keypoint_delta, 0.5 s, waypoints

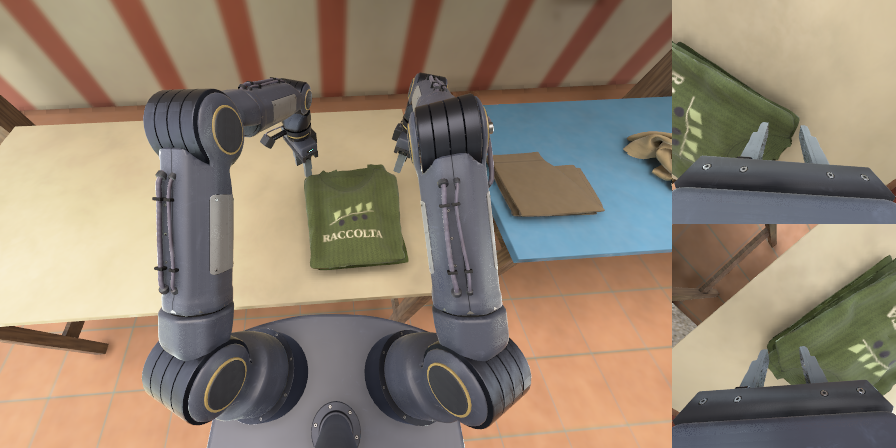R 193 590 569, -7 100 -2, -45 -5 -89, 44. L -96 590 554, 0 100 0, -55 0 83, 44. Base. Camera 732, 0 86 52, 100 0 0

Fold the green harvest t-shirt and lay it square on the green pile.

R511503494505503475451491528 L502507497475499470523500530
